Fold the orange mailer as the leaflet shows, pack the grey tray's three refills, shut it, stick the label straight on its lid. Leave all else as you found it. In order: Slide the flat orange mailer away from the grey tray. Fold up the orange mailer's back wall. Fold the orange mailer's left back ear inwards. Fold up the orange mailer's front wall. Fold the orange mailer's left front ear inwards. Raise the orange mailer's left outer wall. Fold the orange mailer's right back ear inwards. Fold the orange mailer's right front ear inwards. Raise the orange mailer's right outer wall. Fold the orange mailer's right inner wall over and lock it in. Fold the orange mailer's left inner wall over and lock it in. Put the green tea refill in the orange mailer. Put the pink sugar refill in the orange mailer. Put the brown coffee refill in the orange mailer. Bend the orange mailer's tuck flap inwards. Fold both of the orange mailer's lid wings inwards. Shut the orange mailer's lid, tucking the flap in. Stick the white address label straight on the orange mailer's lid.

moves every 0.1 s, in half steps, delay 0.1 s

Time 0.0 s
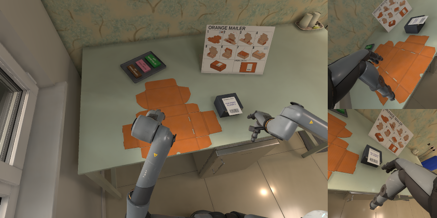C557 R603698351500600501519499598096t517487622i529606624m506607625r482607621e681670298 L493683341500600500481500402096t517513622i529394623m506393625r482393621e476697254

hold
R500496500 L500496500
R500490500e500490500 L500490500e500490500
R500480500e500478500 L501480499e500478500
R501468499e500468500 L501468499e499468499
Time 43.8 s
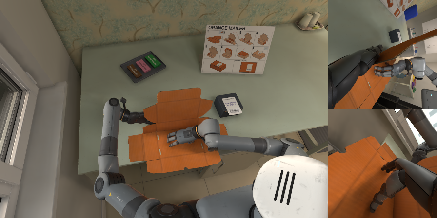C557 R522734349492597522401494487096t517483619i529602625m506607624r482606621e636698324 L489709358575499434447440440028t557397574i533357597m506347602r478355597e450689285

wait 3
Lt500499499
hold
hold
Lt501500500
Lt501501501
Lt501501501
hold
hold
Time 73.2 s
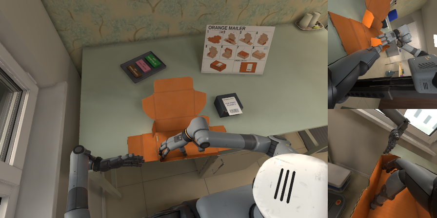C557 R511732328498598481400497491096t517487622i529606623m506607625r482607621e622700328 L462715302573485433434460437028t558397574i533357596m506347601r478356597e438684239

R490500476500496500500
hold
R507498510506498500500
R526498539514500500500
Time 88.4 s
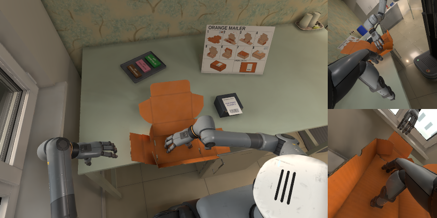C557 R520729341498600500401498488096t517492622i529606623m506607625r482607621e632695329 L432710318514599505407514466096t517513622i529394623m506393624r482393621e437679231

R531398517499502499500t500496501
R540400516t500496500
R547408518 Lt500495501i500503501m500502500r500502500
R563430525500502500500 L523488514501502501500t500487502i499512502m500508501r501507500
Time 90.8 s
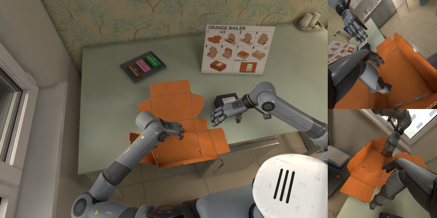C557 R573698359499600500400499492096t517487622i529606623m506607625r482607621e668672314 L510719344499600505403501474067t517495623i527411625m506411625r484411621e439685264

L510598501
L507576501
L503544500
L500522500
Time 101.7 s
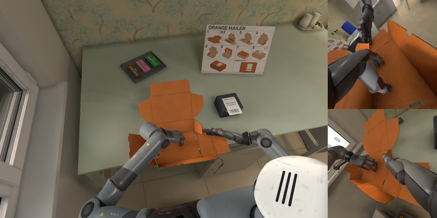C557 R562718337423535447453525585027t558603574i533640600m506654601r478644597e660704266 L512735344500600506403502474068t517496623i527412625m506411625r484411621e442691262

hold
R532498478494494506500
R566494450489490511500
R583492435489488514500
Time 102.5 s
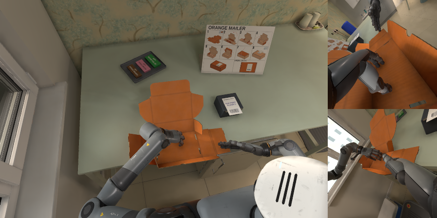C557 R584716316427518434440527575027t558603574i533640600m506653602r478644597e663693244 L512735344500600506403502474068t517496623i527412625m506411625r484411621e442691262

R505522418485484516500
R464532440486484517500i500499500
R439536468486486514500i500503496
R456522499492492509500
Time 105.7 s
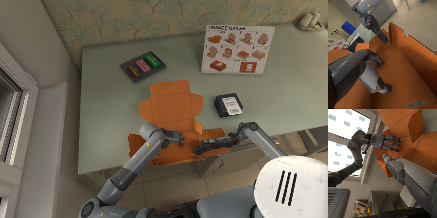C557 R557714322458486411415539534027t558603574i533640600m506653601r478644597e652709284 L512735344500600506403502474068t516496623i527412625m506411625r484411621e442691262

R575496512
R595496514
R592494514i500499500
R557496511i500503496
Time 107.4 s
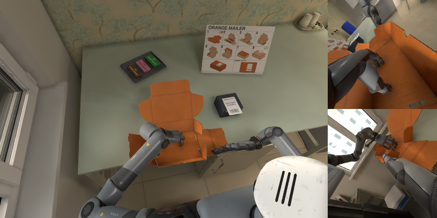C557 R580717315455518413415520549026t558603574i533637603m506653601r478644597e662701263 L512735344500600506403502474068t516496623i527412625m506411625r484411621e442691262

R508520477535504504500
R508522477535504504500
R507524479537504502500
R508524480537502502500
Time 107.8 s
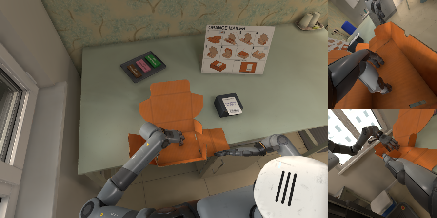C557 R582722310451540423416502554027t558603574i533640600m506653601r478644597e661699251 L512735344500600506403502474068t516496623i527412625m506411625r484411621e442691262

R507526484535502504500
R507528484535502504500
R505530486537504502500
R506530489537504502500
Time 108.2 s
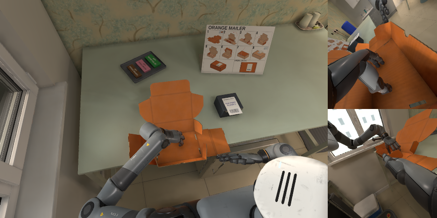C557 R584729306448558437417485554027t558603574i533640600m506653601r478644597e658696240 L512735344500600506403502474068t516496623i527412625m506411625r484411621e442691262

R506534491537502502500
R503536494537502502500
R500538497535502504500i500499500
R497542500535504504500i500503496
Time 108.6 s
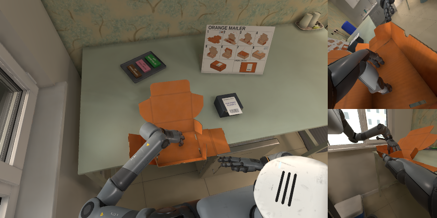C557 R585736304445571457419468550027t558603574i533640600m506653601r478644597e653694231 L512735344500600506403502474068t516496623i527412625m506411625r484411621e442691262

R496544504537504502500
R496542507537504502500
R494540511537502502500
R495540514537502502500
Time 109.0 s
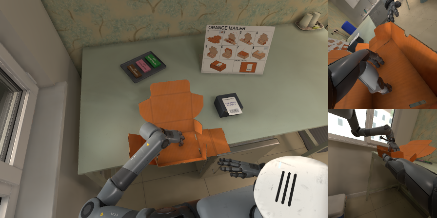C557 R584745305442579479422453541027t558603574i533640600m506653601r478644597e647695226 L512735344500600506403502474068t516496623i527412625m506411625r484411621e442691262

R493540516537504502500
R492540517537504502500i500499500
R492538520537502502500i500503496
R492536523538502504500
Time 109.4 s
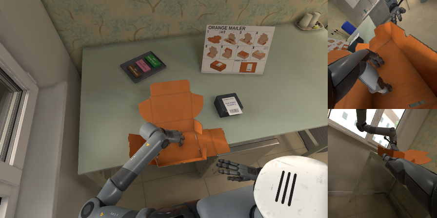C557 R583754309440580502424442528026t558603574i533638602m506653601r478644597e640698224 L512735344500600506403502474068t516496623i527412625m506411625r484411621e442691262

R493534524538504504500
R493534524535504504500
R493532524537504502500
R492530526537504502500i500499500
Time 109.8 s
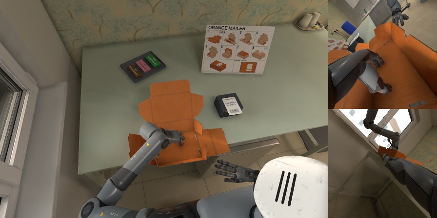C557 R581761315437574525427433512027t558603574i533640600m506653601r478644597e634702225 L512735344500600506403502474068t516496623i527412625m506411625r484411621e442691262

R489524534528502502500i500503496e499520524
R484512545e519520535
R482502553e516522538
R479500555
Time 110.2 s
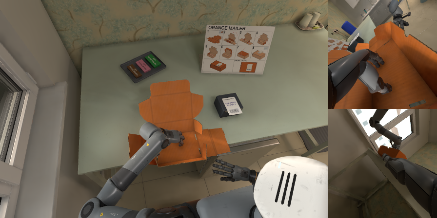C557 R579764322436567538428431502027t558603574i533640600m506653601r478644597e635707232 L512735344500600506403502474068t516496623i527412625m506411625r484411621e442691262

R488492544500500492500i500499500
R503476523500500480500i500503496
R516462507498500473500
R517456503500500472500
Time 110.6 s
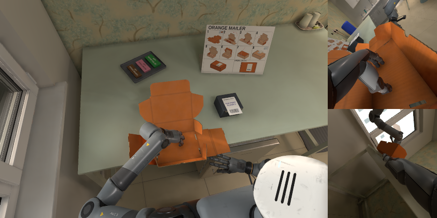C557 R578761329443573537422438502027t558603574i533639601m506653601r478644598e638706233 L512735344500600506403502474068t516496623i527412625m506411625r484411621e442691262

R516456504500500472500
R514454505500498472500r500501498
R514460517500500477500i500499500
R512470537500500486500r500503497
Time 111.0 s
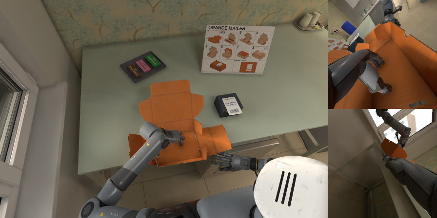C557 R582752330459583537410456501027t558603574i533640600m506652602r478642599e645701232 L512735344500600506403502474068t516496623i527412625m506411625r484411621e442691262

R513478552498500493500i500503496r500502498
R513480558499500496500m500501499r500502498
R506480545494500500500
R495480520489498503500m500501498
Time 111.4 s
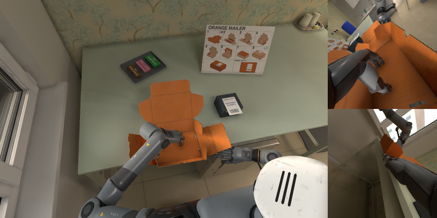C557 R585747339464586536408461502026t558603574i533639601m506652603r478644597e648705241 L512735344500600506403502474068t516496623i527412625m506411625r484411621e442691262

R486480500485498507500m500502497
R482478496482498507500i500499500
R479480496482496507500i500503496
R476480496482496507500r500499501
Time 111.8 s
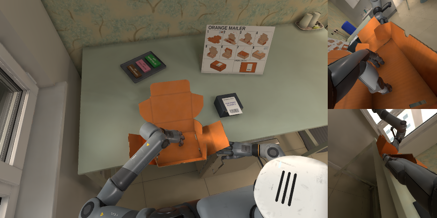C557 R582742339461588525409458505025t558603574i533638602m506650604r478645596e650706245 L512735344500600506403502474068t516496623i527412625m506411625r484411621e442691262

R473484496485496507500m500504495
R472486498487496507500
R472490498490496507500m500505494
R469494498490496507500i500499500m500505494
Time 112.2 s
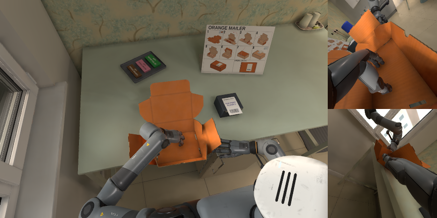C557 R577739337456589515411455507026t558603574i533640600m506651603r478644597e650708249 L512735344500600506403502474068t516496623i527412625m506411625r484411621e442691262

R467496499490494507500i500503496
R467498499490494507500m500504496
R476500499493496507500m500504496
R487500502m500502498
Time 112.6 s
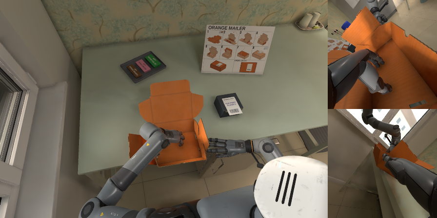C557 R571738336451587507413451507028t558603574i533640600m506655599r478644597e649710252 L512735344500600506403502474068t516496623i527412625m506411625r484411621e442691262

hold
R497500503i500499500m500500499
R510502504503502497500i500503496
R531504508508504491500m499500500
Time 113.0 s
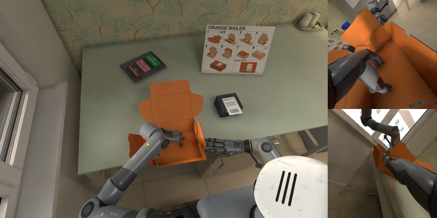C557 R570738336450586507414450508027t558603574i533639602m506654599r478644597e649709252 L512735344500600506403502474068t516496623i527412625m506411625r484411621e442691262

R545510511515506487500m500501500e504486473
R547518512518508487500m500500501
R544528512522506488500i500499500m500498503
R538534515528506486500m500495506
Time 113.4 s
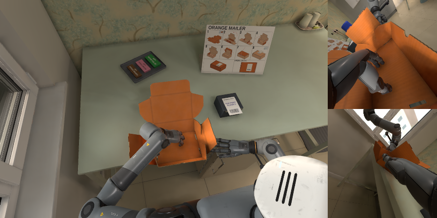C557 R579740338457588519411455507030t558603574i533640600m506658595r478644597e649706246 L512735344500600506403502474068t516496623i527412625m506411625r484411621e442690262

R547528515524504487500
R569508515i501505494m500492510
R585486519m500494507
R585466522496496493500m500499501
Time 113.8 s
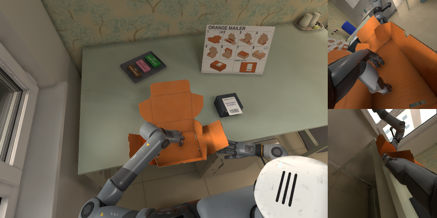C557 R592743341462587532409459504026t558603574i533638602m506653602r478644597e652703243 L512735344500600506403502474067t516496623i527412625m506411625r484411621e442691262

R571448522489494489500
R548426522480492483500m500501499
R526412522476492479500
R509408523474492478500i500499500
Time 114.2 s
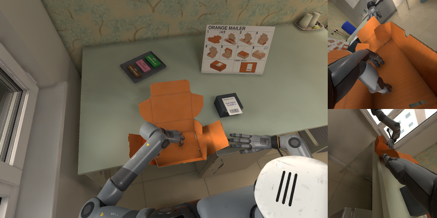C557 R606730344469593521405468503027t558603574i533640600m506653602r478644597e662698253 L512735344500600506403502474068t516496623i527412625m506411625r484411621e442691262

R503406523474490478500i500503496
R502406521474490481500
R502426518479492485500
R500464511
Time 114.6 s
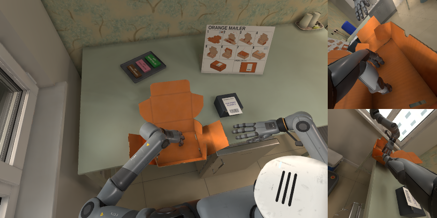C557 R607710347484599503401484501027t558603574i533640601m506653601r478644597e671691273 L512735344500600506403502474068t516496623i527412625m506411625r484411621e442690262

Ri500499500
Ri500503496
hold
hold
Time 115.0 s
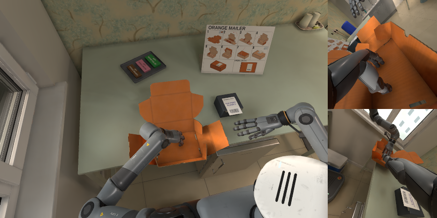C557 R608707347485599500401485500026t558603574i533639602m506653601r478644597e672690274 L512735344500600506403502474068t516496623i527412625m506411625r484411621e442691262

hold
R497504506
Ri500499500
Ri500503496
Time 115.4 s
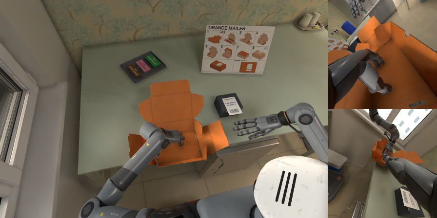C557 R607708348485599500401485500027t558603574i533639601m506653601r478644597e671690274 L512735344500600506403502474068t516496623i527412625m506411625r484411621e442691262

hold
hold
L497506500
Ri500499500 L497492503499504501500
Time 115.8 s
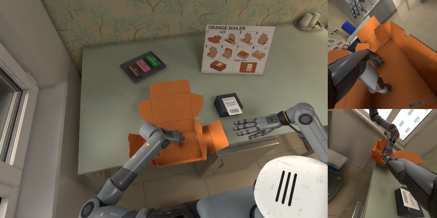C557 R607708348485599500401485500027t558603574i533640600m506653601r478644597e671690274 L511735344500600506403501474067t516495623i527412625m506411625r484411621e442690262

L502492516497516500500
R500500500 L506496531496528501500t500501500
Ri501505494 L510502538494534500500
L513504541496536499500
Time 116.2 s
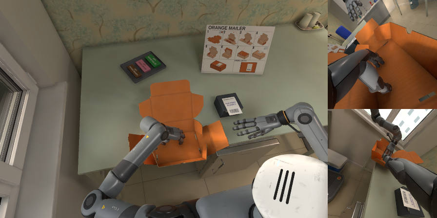C557 R607708348485599500401485500026t558603574i533637603m506653601r478644597e671690274 L512734349500600503400501491067t516495623i527411625m506411625r484411621e444690272

L513504541496536499500
L513504538496532499500
L507502527497520500500
Ri500499500 L500502517
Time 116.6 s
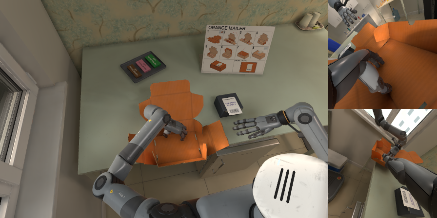C557 R607708348485599500401485500027t558603574i533640600m506653601r478644597e671690274 L515735357501600500401501514068t517496623i527411625m506411625r484411621e450689285

Ri500503496 L493502524
L489502540
L488502555
L485502564
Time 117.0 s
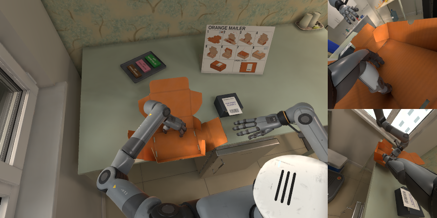C557 R607708348485599500401485500027t558603574i533640600m506653601r478644597e671690274 L513735365501600500401501514068t517495623i527411625m506411625r484411621e453688291

Ri500499500 L487502560
Ri500503496 L489502548
L493502527
L496498504501498499500t499496500i500501500m500503500r500503500
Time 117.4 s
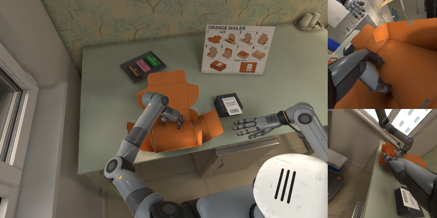C557 R607708348485599500401485500027t558603574i533639601m506653601r478644597e671690274 L510735375501600500401501514067t517495623i527411625m506411625r484411621e458686298

L495478476503490497500t499491500i499507500m500508500r501509500
L491452452506480497500t500487500i499510500m500512500r501512500
Ri500499500 L484438439508476497500t500488500i499510500m500512500r501512500
Ri500503496 L481436437507476496500t500490500i499511500m500512500r501512500
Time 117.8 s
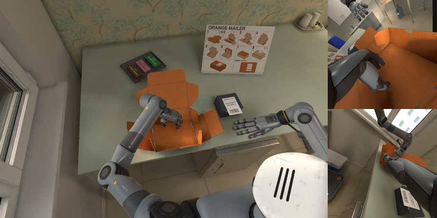C557 R607708349485599500401485500027t558603574i533639601m506653601r478644597e671690274 L509727367502600504400502502046t517484623i526421625m506422625r485422621e450686287

L478438439507476496500t500492500i499510500m500505500r500505500
L471442444506476497500t500498500i499506500m500505500r500505500
L461452445506476497500t500498500i500504500
Ri500499500 L453464443507476496500t501496499i500505499
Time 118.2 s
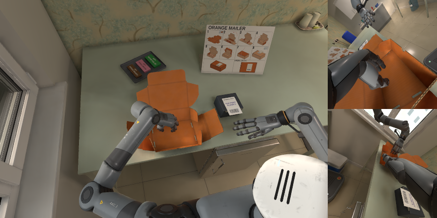C557 R607708348485599500401485500027t558603574i533640600m506653601r478644597e671690274 L503714355504599510401505484031t517478624i526430625m506430625r485430621e439683270

L443478438507476496500t502484496i499511497m500505498
L438490437504476496500t500499500i500501500m500501500
Ri501505494 L437498439506476497500i500496501m500499500e482462390
L441500446506478497500e490462395
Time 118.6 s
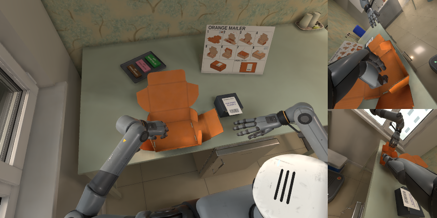C557 R607708348485599500401485500026t558603574i533637603m506653601r478644597e671690274 L490711341505599516406510466023t517472623i525434625m506432624r485431621e433676246

L464500465
L489502489500496500500
hold
Ri500499500 L500502503
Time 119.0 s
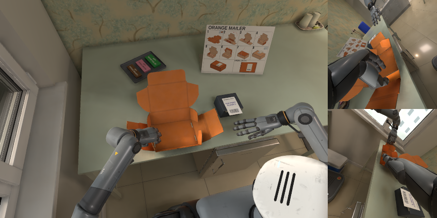C557 R607708348485599500401485500027t558603574i533640600m506653601r478644597e671691274 L486711337504598518409511461028t517475623i526431625m506431624r485431621e433673238

Ri500503496
hold
L503506500501500501500
L507514504503500503500
